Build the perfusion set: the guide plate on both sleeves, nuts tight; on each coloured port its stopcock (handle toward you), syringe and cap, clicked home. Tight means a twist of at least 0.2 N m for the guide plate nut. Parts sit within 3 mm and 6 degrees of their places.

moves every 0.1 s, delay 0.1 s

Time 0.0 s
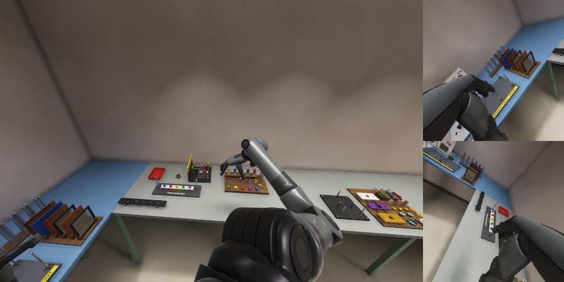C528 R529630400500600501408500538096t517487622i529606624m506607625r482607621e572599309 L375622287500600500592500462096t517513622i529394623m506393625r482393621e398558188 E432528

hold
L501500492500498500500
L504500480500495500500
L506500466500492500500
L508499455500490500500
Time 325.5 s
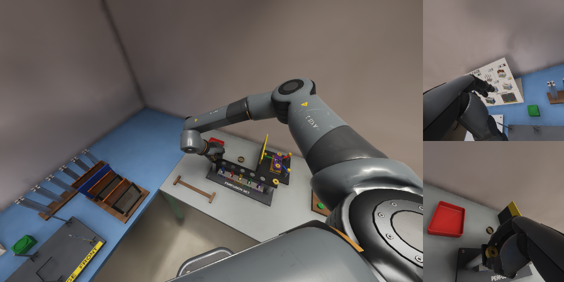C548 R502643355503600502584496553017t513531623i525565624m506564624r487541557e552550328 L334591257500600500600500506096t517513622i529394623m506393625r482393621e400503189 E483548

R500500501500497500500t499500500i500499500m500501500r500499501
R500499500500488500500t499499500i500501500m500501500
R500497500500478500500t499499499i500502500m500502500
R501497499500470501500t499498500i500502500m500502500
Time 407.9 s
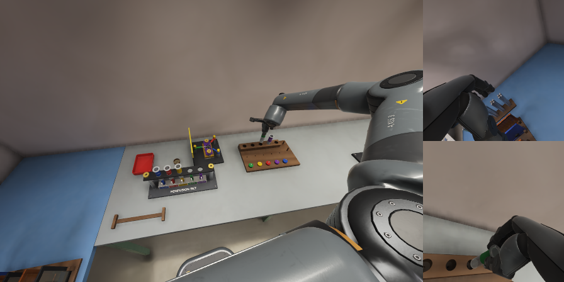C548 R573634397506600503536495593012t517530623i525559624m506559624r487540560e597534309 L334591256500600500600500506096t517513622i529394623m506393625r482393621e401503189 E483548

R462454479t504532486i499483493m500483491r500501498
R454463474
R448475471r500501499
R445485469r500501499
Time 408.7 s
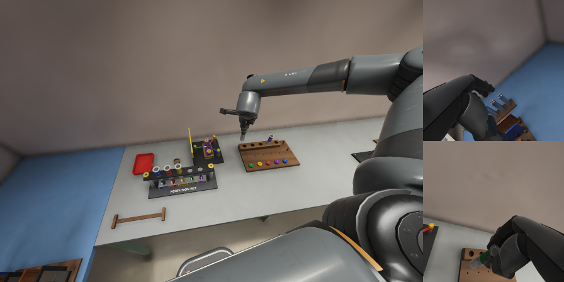C548 R531613373506600503535495593011t517531623i525559624m506559624r487542557e587523312 L334590256500600500600500506096t517513622i529394623m506393625r482393621e401503189 E483548

R444500467
R444500467500500499500
R444500467
R444501468
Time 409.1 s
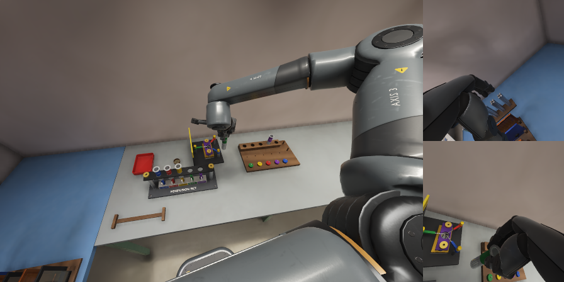C548 R510613361507600503536495593011t517531623i525559624m506559624r487542557e575524319 L334590256500600500600500506096t517513622i529394623m506393625r482393621e401503189 E483548

R444503468e446503512
R445505469e445506509
R452507472
R461510477
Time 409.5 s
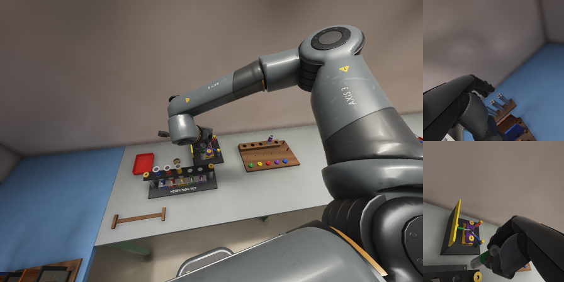C548 R483615345507600502536495593011t517531623i525559624m506559624r487542557e547527326 L335591256500600500600500506096t517513622i529394623m506393625r482393621e401503189 E483548

R473512484
R484512490
R493508496
hold
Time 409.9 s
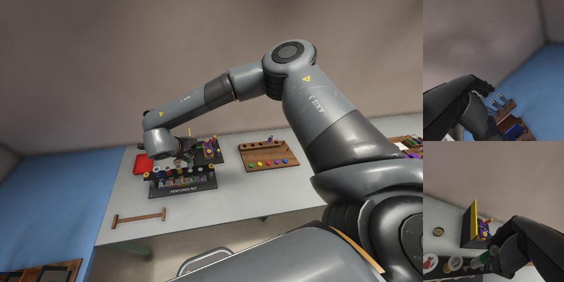C548 R473619339507600502536495593011t517531623i525559624m506559624r487542557e538531326 L335591256500600500600500506096t517513622i529394623m506393625r482393621e401503189 E483548

Rt503531487m500482490r500501499
hold
R500500500
R500505501501499499500
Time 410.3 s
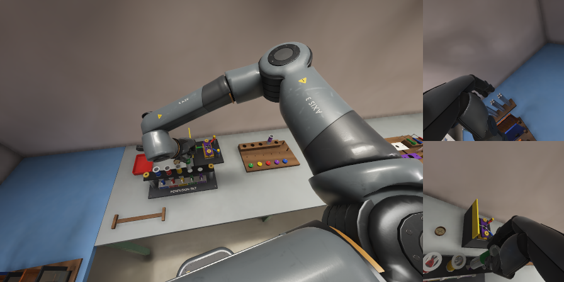C548 R472620338506600502536496593012t517531623i525559624m506559624r486543556e537531326 L335591256500600500600500506096t517513622i529394623m506393625r482393621e401503189 E483548

R500510501502499499500
R500512501501500499500
R500511500
R500510500
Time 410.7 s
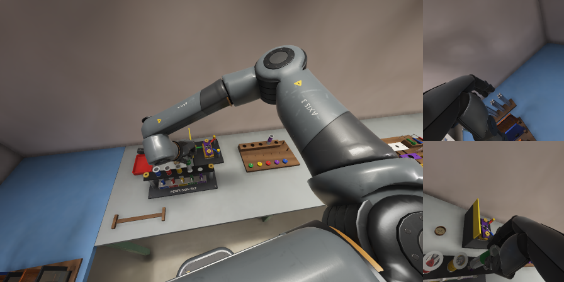C548 R472624339508600504535494593012t517531623i525559624m506559624r486543556e535534326 L335591256500600500600500506096t517513622i529394623m506393625r482393621e401503189 E483548

R501509500
R501505500
R500501500
hold
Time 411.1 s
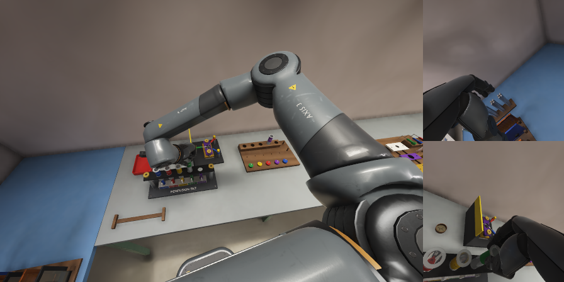C548 R472627339508600504535494593012t517531623i525559624m506559624r486543556e535535326 L335591256500600500600500506096t517513622i529394623m506393625r482393621e401503189 E483548

hold
R500505500
R500511500
R501513500
R501513500
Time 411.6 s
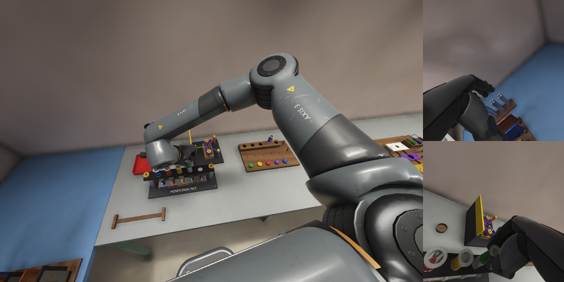C548 R472630339508600504535494593012t517531623i525559624m506559624r486543556e534537326 L335591256500600500600500506096t517513622i529394623m506393625r482393621e401503189 E483548

R500511500501500500500
R500510500
R500508500
R500507500
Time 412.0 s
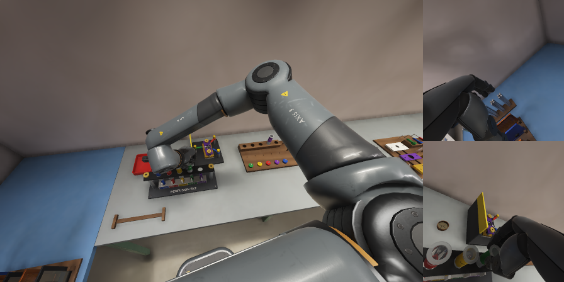C548 R472635339508600504535493593012t517531623i525559624m506559624r486543556e532540326 L335591256500600500600500506096t517513622i529394623m506393625r482393621e401503189 E483548

R501504501
hold
R501503500
hold
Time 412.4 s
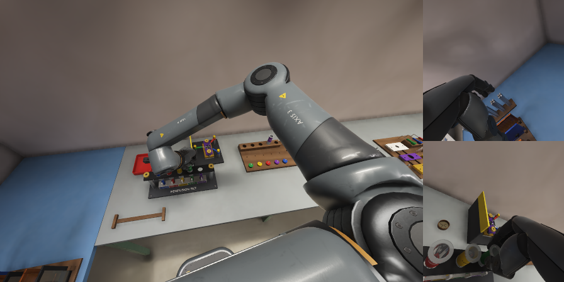C548 R472635339508600504535493593011t517531623i525559624m506559624r486543556e532541326 L334591256500600500600500506096t517513622i529394623m506393625r482393621e401503189 E483548

hold
R501506501
R501509501
R502512500
R502514500
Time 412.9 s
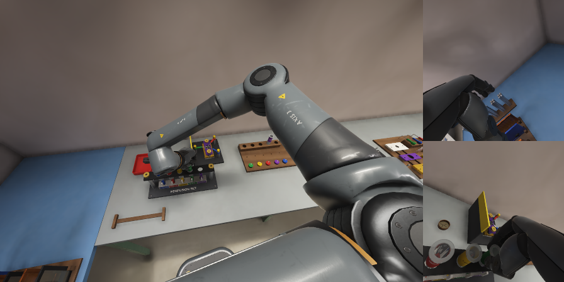C548 R472636340508600505535493593011t517531623i525558624m506559624r486543556e532541327 L334591257500600501600500506096t517513622i529394623m506393625r482393621e401503190 E483548

R502516501t504532485m500484492
R503517501
hold
hold
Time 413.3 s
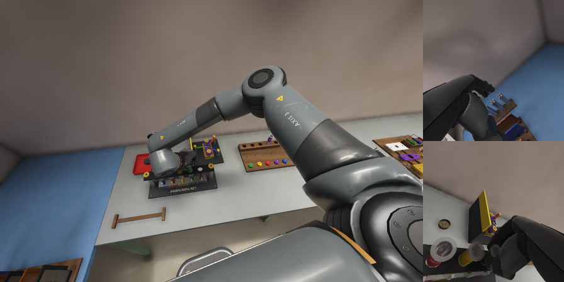C547 R472638340507600505536493593011t516531622i525558624m506559623r486543556e531542327 L334591257500600501600500506096t517513622i529394623m506393625r482393621e401503190 E483548

R501509501
R501503500
R501499500
R501495500
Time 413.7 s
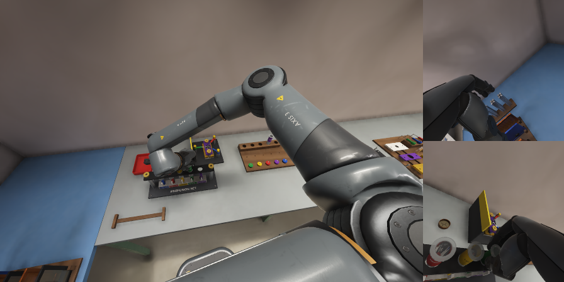C548 R472637339508600505535493593011t516531622i525558624m506559624r486543556e531542326 L335591256500600501600500506096t517513622i529394623m506393625r482393621e401503190 E483548

R500495500
hold
hold
R500496500
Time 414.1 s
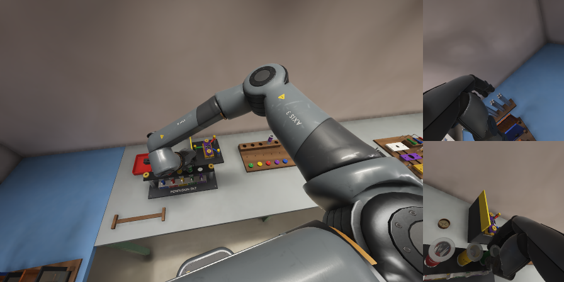C548 R472637339508600504535493593012t516531622i525558624m506560624r486543556e532541326 L335591256500600500600500506096t517513622i529394623m506393625r482393621e401503189 E483548

Rt503525491i499488495m500487494
Rt501509498i500496499m500495498
Rt500499500i500501500m500501500
Ri500501500m500501500
Rt500499499i500502499m500502499
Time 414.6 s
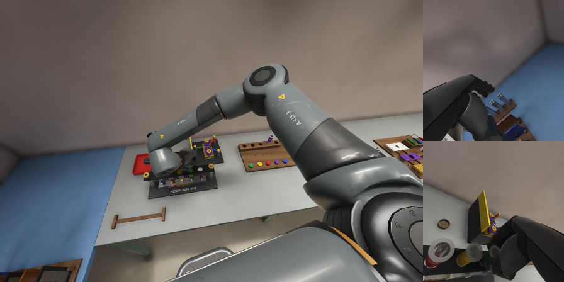C548 R472636339508600504535493593016t516528623i525560624m506562625r486543556e532541326 L335591256500600500600500506096t517513622i529394623m506393625r482393621e401503189 E483548

Rt500499499m500502499
Rt500496500i501507500m500507500r500499502
Rt500489501i501515501m500513500r500499505
R501498500t501488501i501515501m500514500r500499505
